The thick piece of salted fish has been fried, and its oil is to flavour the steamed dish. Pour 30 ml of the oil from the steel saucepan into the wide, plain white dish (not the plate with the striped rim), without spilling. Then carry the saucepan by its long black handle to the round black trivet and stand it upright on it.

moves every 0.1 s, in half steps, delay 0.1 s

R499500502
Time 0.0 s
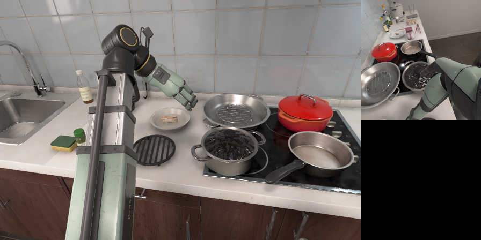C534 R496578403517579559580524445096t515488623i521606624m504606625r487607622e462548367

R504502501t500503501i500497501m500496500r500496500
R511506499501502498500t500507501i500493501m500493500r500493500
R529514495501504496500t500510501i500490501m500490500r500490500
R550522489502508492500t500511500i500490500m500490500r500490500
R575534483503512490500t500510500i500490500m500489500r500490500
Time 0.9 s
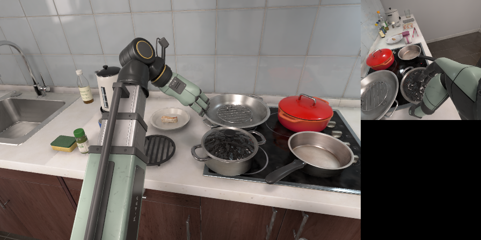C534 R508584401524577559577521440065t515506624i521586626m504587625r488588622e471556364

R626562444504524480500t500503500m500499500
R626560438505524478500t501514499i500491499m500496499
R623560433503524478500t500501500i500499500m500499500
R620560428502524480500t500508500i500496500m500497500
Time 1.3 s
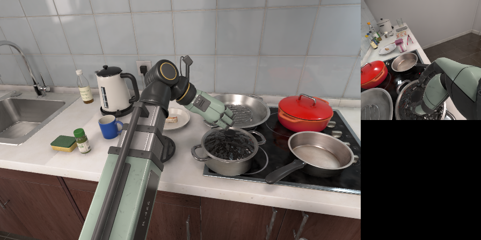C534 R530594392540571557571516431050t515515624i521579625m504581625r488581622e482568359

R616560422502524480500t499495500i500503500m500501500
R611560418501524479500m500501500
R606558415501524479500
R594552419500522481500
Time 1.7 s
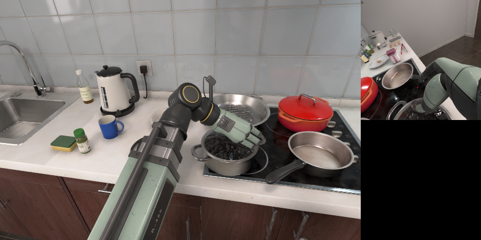C534 R549603381554566553563510423049t515516624i521579625m504580625r488581622e493579353

R581546427499518483500
R561534442500514487500
R542524457499512491500
R526514473
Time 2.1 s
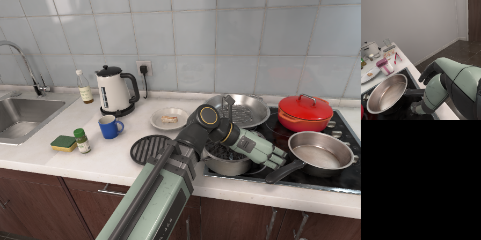C534 R563611369565560547556504417051t515514624i521580625m504581625r488581622e500589346

hold
R504502495499502497500
hold
hold
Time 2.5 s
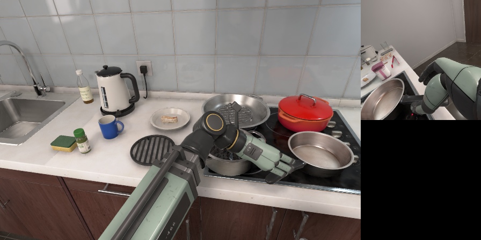C534 R566612365567559544553503415051t515514624i521580625m504581625r488581622e502591345

hold
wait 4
R504508506
R511520510
R526540517
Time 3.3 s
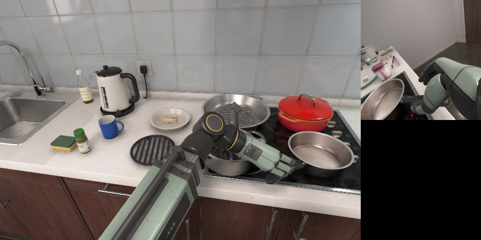C534 R567613365568559544553502415051t515514624i521580625m504581625r488581622e502591345

R539556521
R541560522
R537558521500498500500
R528550518
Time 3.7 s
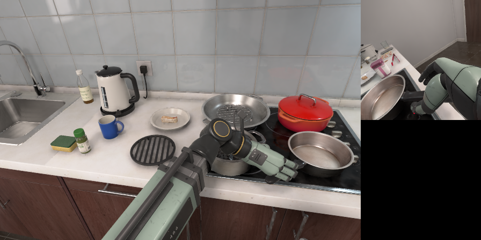C534 R572621368568559544553502415051t515514624i521580625m504581625r488581622e506597347

R523546514
R517540512
R512534508
R506522506
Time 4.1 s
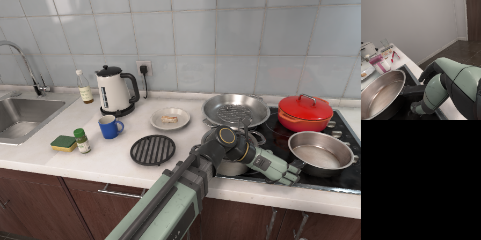C534 R576628370568559545554502416051t515514624i521580625m504581625r488581622e510603350

hold
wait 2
Rt500502500i500498500m500498500r500498500
Rt500505500i500495500m500495500r500495500
Rr500495500
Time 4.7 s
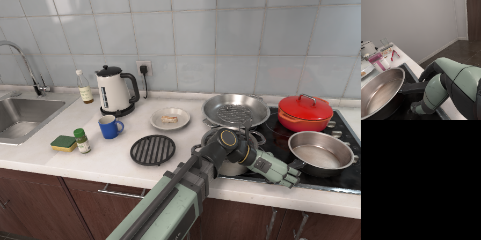C534 R577630371567559545554502416051t515514624i521580625m504580625r488580622e511605350

Rt500504500i500495500m500495500r500495500
Rt500504500i500495500m500495500r500495500
Ri500501500m500495500r500495500
Rt500503500i500502500m500495500r500495500
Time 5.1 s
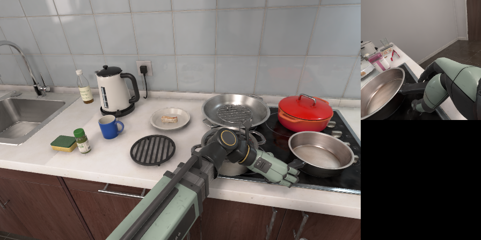C534 R577631371567559545554502416039t515519624i521574625m504574625r488574622e511605350

Rt500504500m500495500r500495500
Rm500495500r500495500
Rt500504500m500495500r500495500
Rt500504500m499500500r500495500
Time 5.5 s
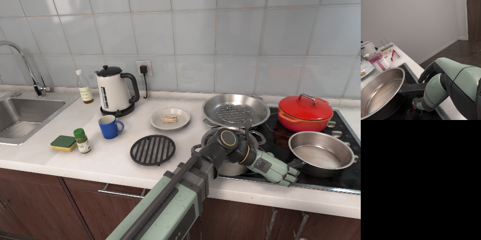C534 R577631371567559545554502416034t515523624i521576625m504568625r488568622e511605350

Rt500504500m500501500r500495500
Rt500504500r500495500
Rt500504500r500495500
Rt500504500r500495500
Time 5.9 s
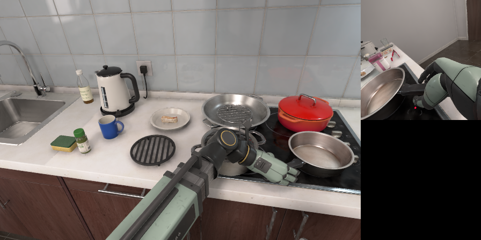C534 R577631371567559545554502416028t515528624i521576625m504567625r488561622e511605350

Rt500504500r500495500
Rt500503500r500494500
Rt500499500r499500500
Rt501515495i500491499m500495498r500512500
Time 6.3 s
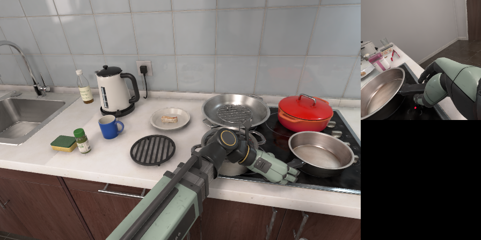C534 R577631371567559545554502416024t515532624i521576625m504567625r488555622e511605350

Rt503531486i499481496m500489496r500512500
Rt504531485i499481495
Rt503525489i499482496
Rm501494498r500499500
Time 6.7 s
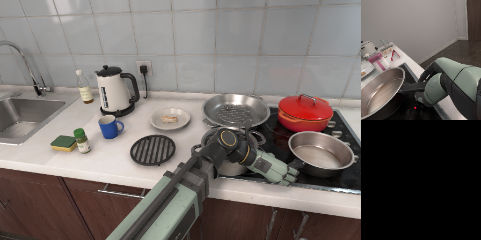C534 R577631371567559545554502416015t515538623i521573625m503563624r487565622e511605350

Ri500481495m501495498
hold
hold
Rt504528486i499479494m501493497
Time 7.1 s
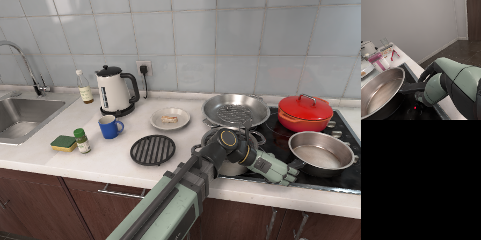C534 R577631371567559545554502416015t515538623i522573625m504563624r487564622e511605350

Rt504532483i499476493m501492497
R499496502t505535480i499474492m501491496
hold
Rt505536480i498473491m501490496r500499500
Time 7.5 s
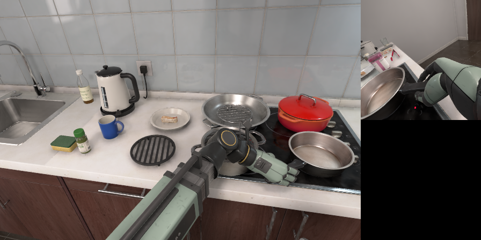C534 R577631371567559545554503416014t516538623i522573625m504562624r487564622e511605350

R498496499
hold
R498496499
hold
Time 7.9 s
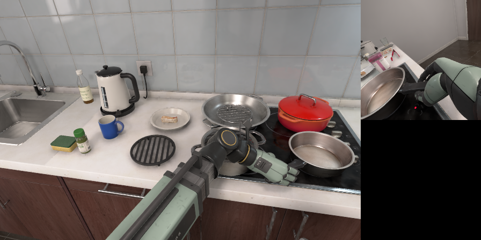C534 R577631371567559545554503416014t516539623i521573625m504562624r487563622e511605350

hold
R497490501
R497480501
R497468501
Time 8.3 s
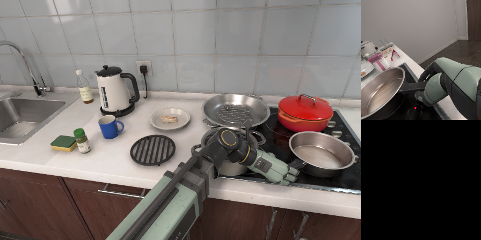C534 R577630371567559545554503416014t516539623i521573625m504562624r487563622e511605350

R497454501
R497434501
R497412501
R498404499
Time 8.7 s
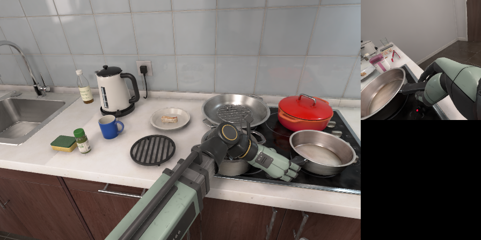C534 R577626371566560544554503416014t515539623i521573625m504562625r487563622e512600351

R498406499
R498424499
R496444501
R497464501
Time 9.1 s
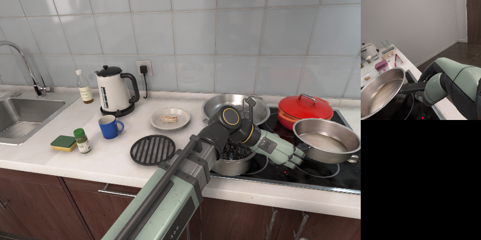C534 R577612371566561544554503416014t515539623i521573625m504562625r487563622e512589351

hold
hold
hold
hold
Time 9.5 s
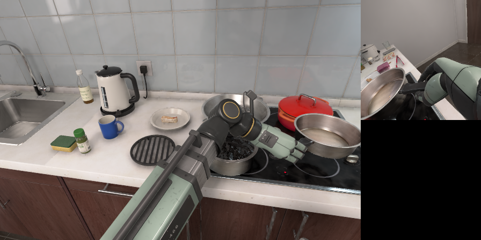C534 R577608371566561544554503416014t515539623i521573625m504562625r487563622e512586351

R491492503504498495500
R482488509504494495500
R467478517504486495500
R451468526501478496500
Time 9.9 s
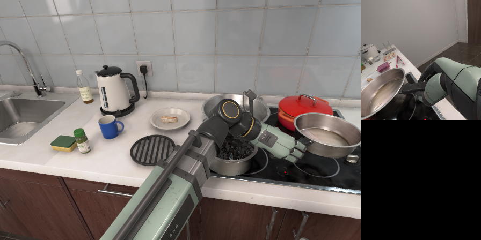C534 R577608371566561545554503416014t515539623i521573625m504562625r487563622e511586351

R433458539501468496500
R419448549501460496500
R408444556501454496500
R403442559499450496500
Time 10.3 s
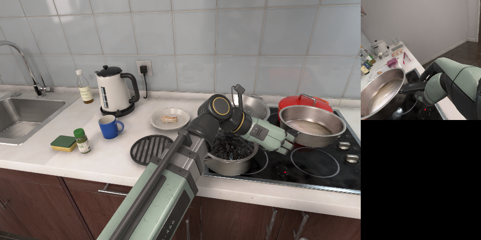C534 R568603376559561553566503424014t515539623i521573625m504562625r487563622e505582349

R400442560497448497500
R400444560497448497500
R402446561495448496500
R405450559494448498500
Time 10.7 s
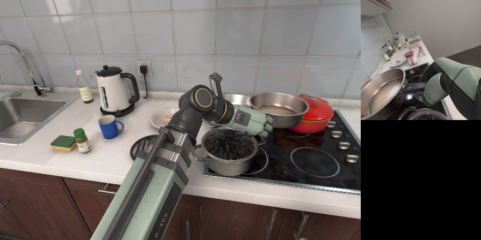C534 R553595386543563565583501444014t515539623i521573625m504562625r487563622e496576347

R407452558492448498500
R410456557490448499500
R412460555490448499500
R417464555488450498500
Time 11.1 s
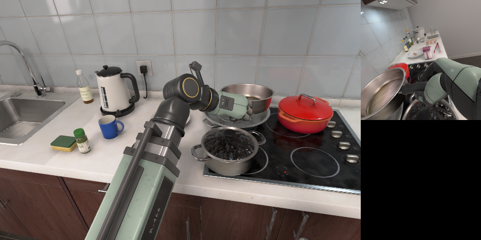C534 R540589394527567570594500465014t515539623i521573625m504562625r487563622e490569347

R419468555488450498500
R421470554486450498500
R424472551486450498500
R426472547484450497500
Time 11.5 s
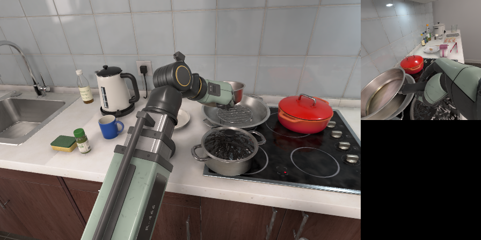C534 R525584403506574567600498493014t515539623i521573625m504562625r487563622e486563349

R425474543484452497500t506535481i500472491
R424476540484452499500
R425476536482454498500
R429478531480458496500
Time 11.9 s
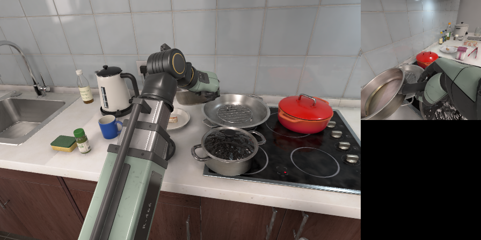C534 R514581409493580560599497516014t515538623i522573625m504562625r487563622e484557353

R438482528477462494500
R447486527473470491500
R458490524470478488500
R468490521469484486500
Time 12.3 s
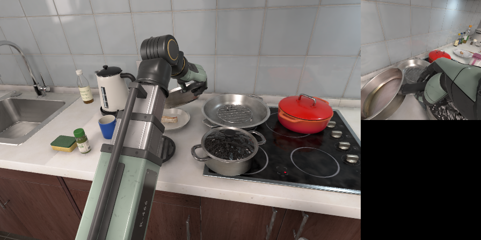C534 R503579414483588544592499539014t514538623i523572625m504562625r487563622e482551359

R477492518470492484500
R484490516474496483500
R487490515478498484500t507536480m500491496
R490490511482498486500
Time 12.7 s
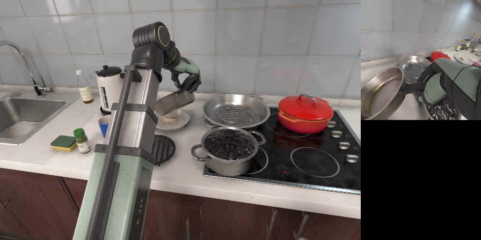C534 R499578417488596526589499545014t514538623i523572625m504562625r487563622e478546368

R493490508
R496492505494500494500
hold
R497494501
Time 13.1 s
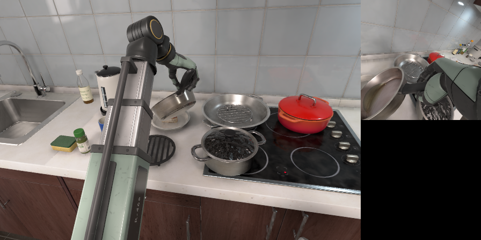C534 R498578418494598517589497546013t515538623i523572625m503560624r487563622e475544373

hold
R498494499504500501500
hold
hold
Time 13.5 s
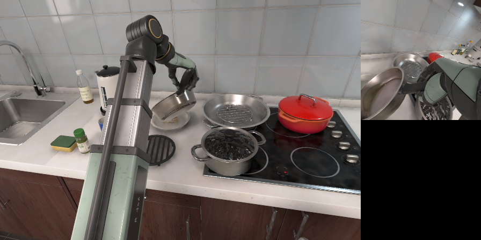C534 R498578418495599516589497546013t515538623i523572625m503560624r487563622e474544374

Rt508536479
hold
hold
R498496499
